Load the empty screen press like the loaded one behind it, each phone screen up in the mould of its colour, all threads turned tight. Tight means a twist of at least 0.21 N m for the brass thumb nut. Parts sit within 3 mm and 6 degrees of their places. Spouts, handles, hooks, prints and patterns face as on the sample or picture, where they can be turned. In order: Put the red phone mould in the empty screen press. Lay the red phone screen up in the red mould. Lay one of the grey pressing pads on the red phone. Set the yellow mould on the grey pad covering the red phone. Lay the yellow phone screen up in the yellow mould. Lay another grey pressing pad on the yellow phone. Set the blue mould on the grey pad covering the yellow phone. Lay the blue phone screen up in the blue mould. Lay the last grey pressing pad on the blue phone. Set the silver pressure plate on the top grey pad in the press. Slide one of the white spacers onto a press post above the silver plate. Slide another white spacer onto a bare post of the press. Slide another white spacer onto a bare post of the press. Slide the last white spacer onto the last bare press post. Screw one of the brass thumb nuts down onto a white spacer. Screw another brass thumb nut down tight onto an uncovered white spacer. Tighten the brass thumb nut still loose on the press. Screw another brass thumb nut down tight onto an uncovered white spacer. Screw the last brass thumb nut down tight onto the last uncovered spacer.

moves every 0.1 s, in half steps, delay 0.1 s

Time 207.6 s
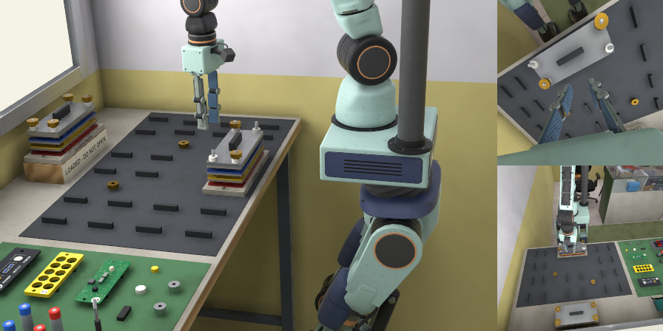C524 R467661676500600499462500407038e528533646

R469532557500396500500
R468534559502394499500
R468534562501396502500
R467536565501396502500
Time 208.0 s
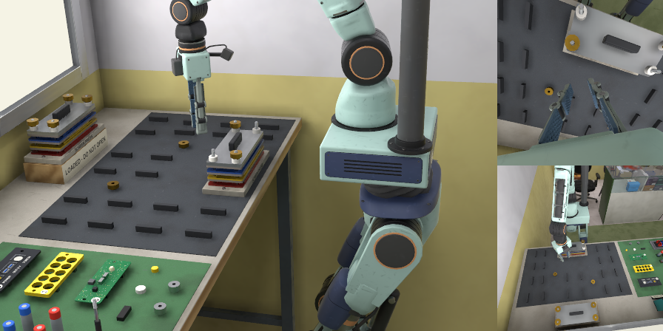C524 R460668688501600500539499408038e516538654

R465536566501398502500
R464538567501404502500
R465538569501414502500
R471530556501448502500
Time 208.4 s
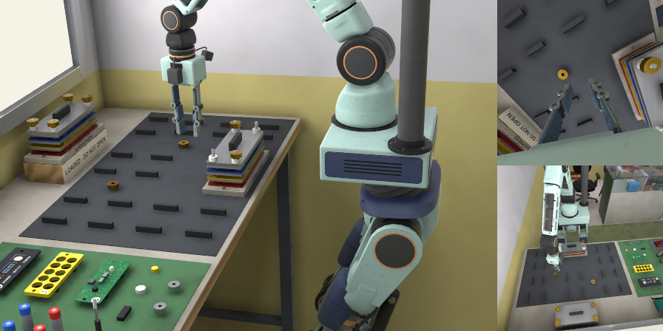C524 R452677703500600500591499459038e508546668

R477522540501480502500
R488514522
R492508514
R496504509
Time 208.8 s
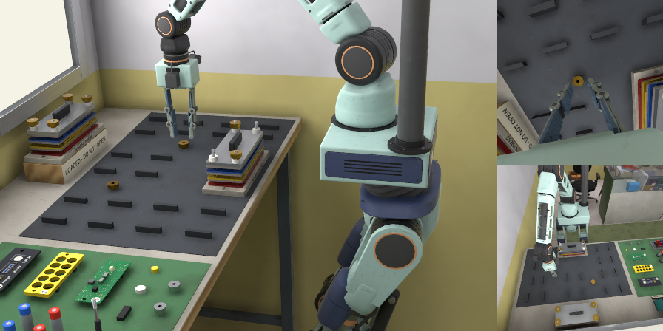C524 R448681711500600499597500475038e503552676

hold
R498500501
hold
R500500500
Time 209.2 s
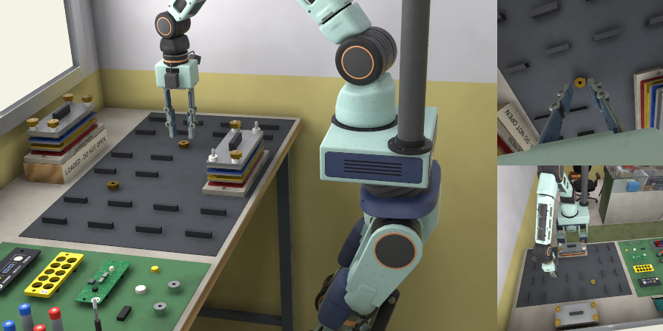C524 R448682712500600500597500474038e503553676

hold
hold
hold
R500514500
R501528502e484514501
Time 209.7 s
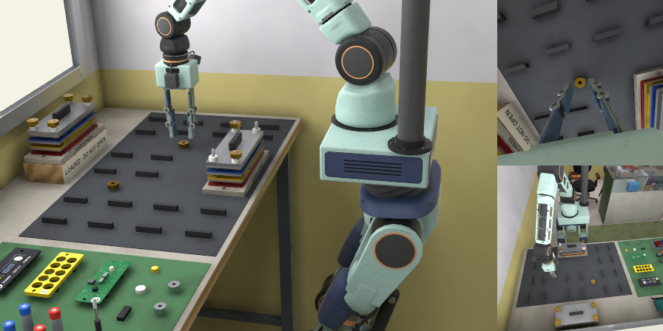C524 R448682712500600500597500474038e503553676

R503532501
R502524499
R500516500
R500510500
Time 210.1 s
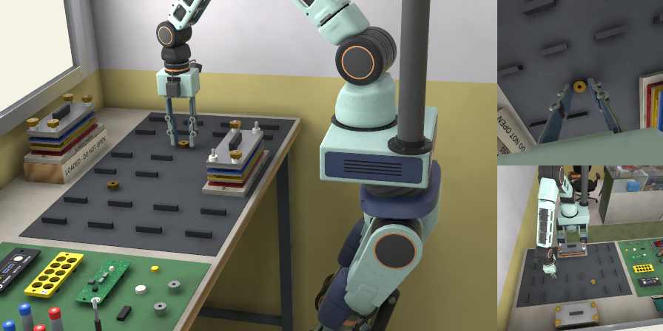C524 R448688712500600500597500474038e500555677

hold
hold
R500500500500500500479
hold
hold
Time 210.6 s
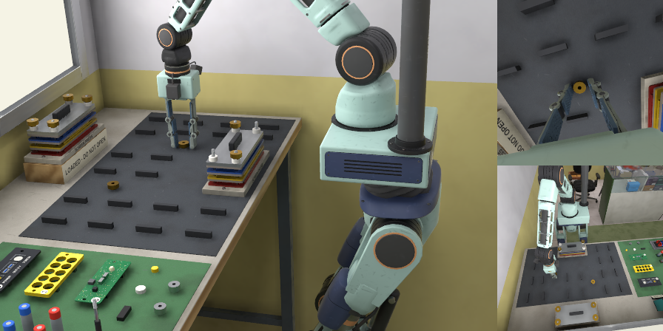C524 R448689712500600500597500474038e499556677

hold
hold
hold
hold
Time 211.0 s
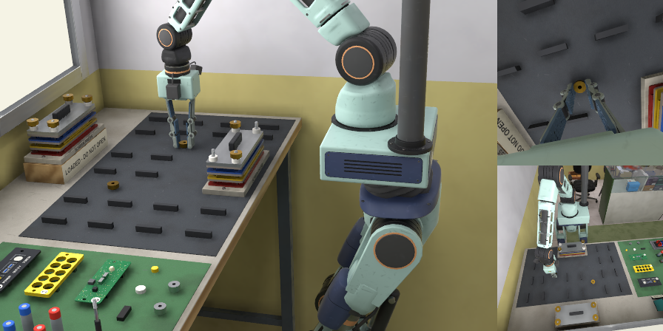C524 R448689712500600500597500474025e499556677

hold
R500478500
R502452499
R510426496
R518412491
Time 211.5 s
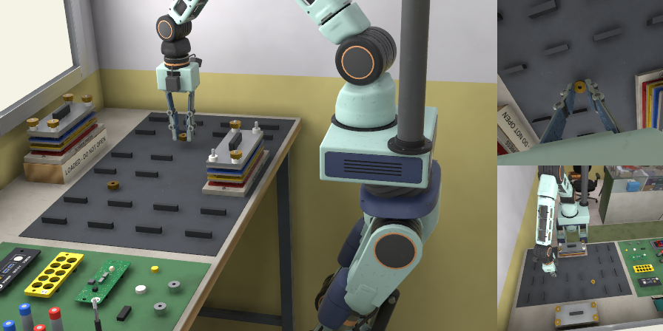C524 R448682712499600500597501474025e502553676

R537412480
R560426468
R576450460
R587468454
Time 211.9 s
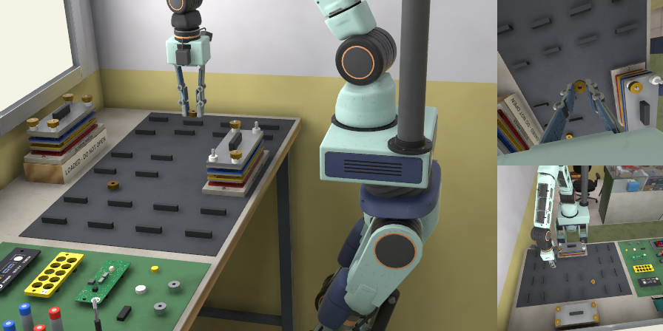C524 R458664707499600500597501474025e515542669

R593482452
R595488451
R593490452
R590492452
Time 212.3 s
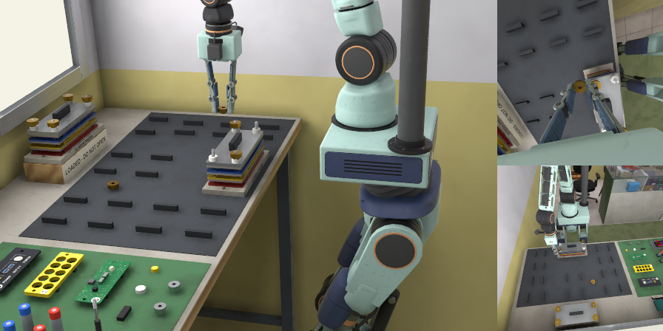C524 R479660696499600500597501474025e532533660

R578498459
R563504466
R539508479
R520510490
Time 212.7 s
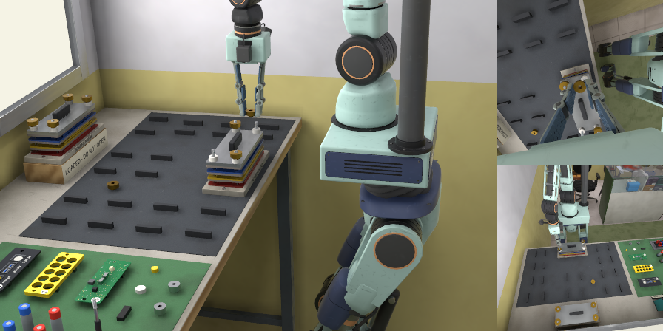C524 R493660689499600500597501474025e546529653

hold
R502502499
hold
hold
R500508500
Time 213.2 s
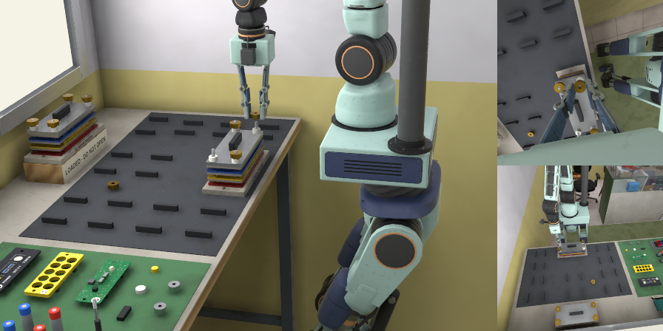C524 R496661687500600500597500474025e547529652

R500516500
R498520501
R500520500
R500518500
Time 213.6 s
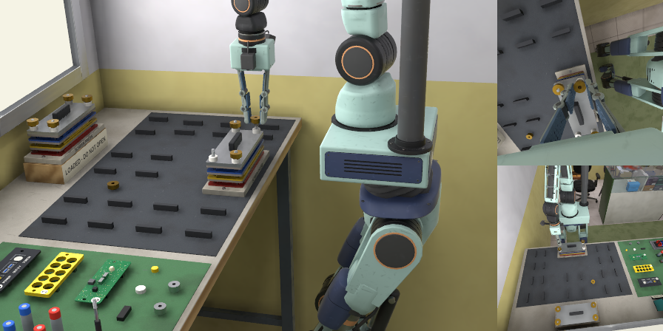C524 R496665687500600500597500474025e545529654

R500514500
R500508500
R498502501
R498502501
hold
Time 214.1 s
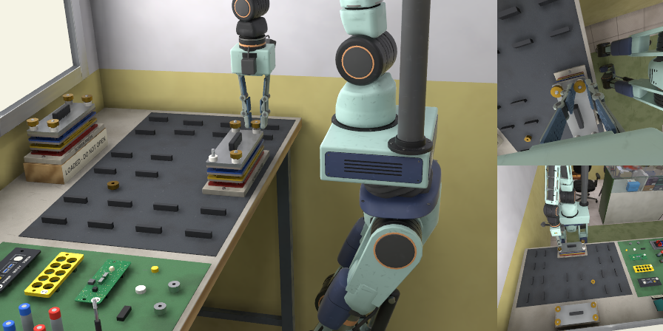C524 R496667687500600500597500474025e542529655

R498502501500502500500
R498502501500518500500
R498502501500538500500
R498502501500568500500
R498502501500596500500
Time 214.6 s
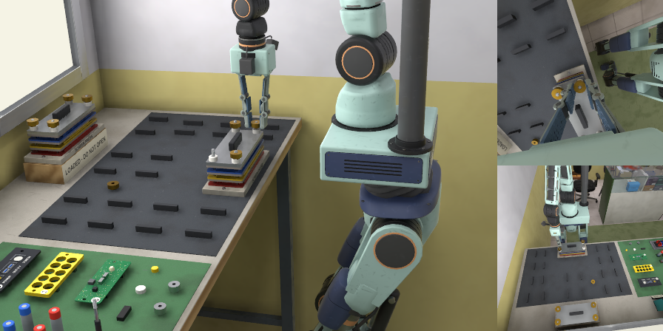C524 R496667687500600500594500465025e542529655

R500502500500606500500
R500502500500608500500
R500502500500606500500
R502502499500608500500
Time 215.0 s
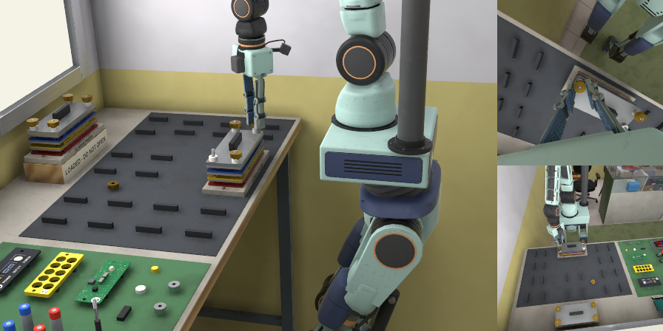C524 R496667687500600500540500408025e542530655

R502502499500608500500
R501502497500608500500
R501502497500608500500
R501502497500606500500
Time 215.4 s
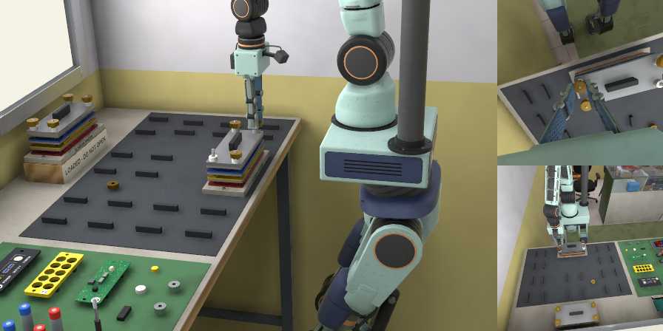C524 R496667688500600500460500408025e541530654

R501502497500606500500
R500502496500608500500
R500502496500606500500
R500502496499606503500
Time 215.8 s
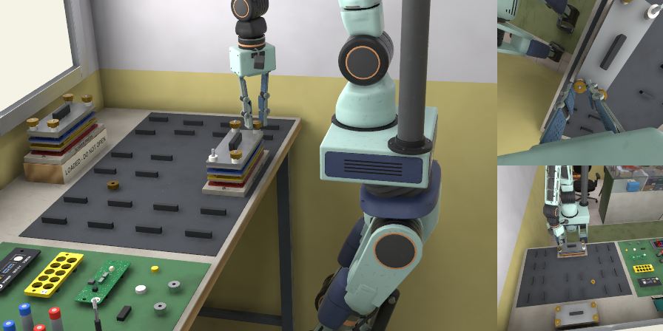C524 R496667688500600500406500465025e541530654

R499502494499608503500
R497500495498608501500
R497500495498606501500
R497500495498608501500
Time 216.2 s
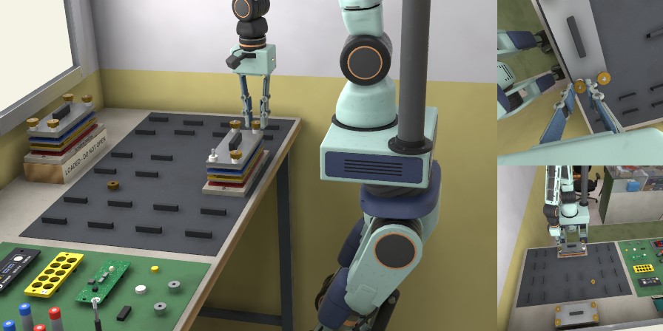C524 R496667688500600500406500535025e541530653

R495500496498608501500
R495500496501606502500
R495500496501606502500
R495500496499608503500
